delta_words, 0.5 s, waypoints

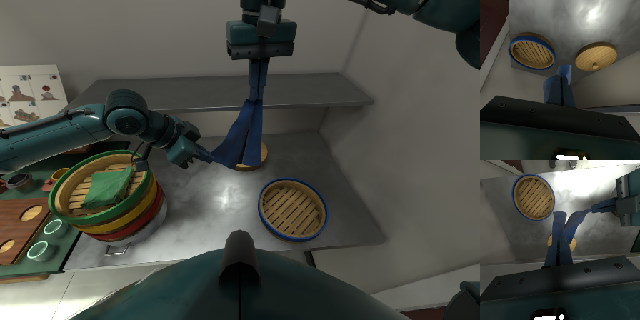R 35 171 366, 0 100 1, -97 0 -23, 2. L -83 327 328, 52 80 30, -39 -9 92, 2. Base. Head 0 46. Camera 609, 0 72 70, 100 0 0

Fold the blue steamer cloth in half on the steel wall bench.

R right 4 down 31 near 42 ccw 7 close 2 L left 36 up 12 near 34 tipnear 6 cw 6 tipleft 18 close 2 B500500500 E501500
